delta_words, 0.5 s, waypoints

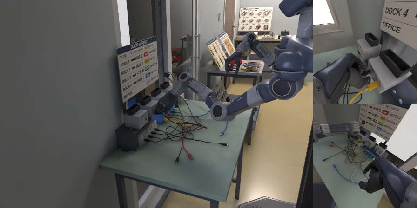R 436 440 1498, -1 93 -38, -100 0 1, 15, tips 15 26 124, 16 68 125, 7 44 74, -10 41 66, -21 39 60. L -29 575 1290, -49 83 28, 49 0 87, 13, tips 14 -28 124, 15 -67 125, 7 -44 71, -10 -40 63, -22 -40 58. Base. Camera 714, -2 38 92, 100 6 0

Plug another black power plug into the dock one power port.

R tipaway 0 open 1t500500500i500500500m500500500r500500500l500500500 L right 39 up 37 near 19 cw 5 close 1t500500499i500501500m499500503r500500503l500500500 B500500500
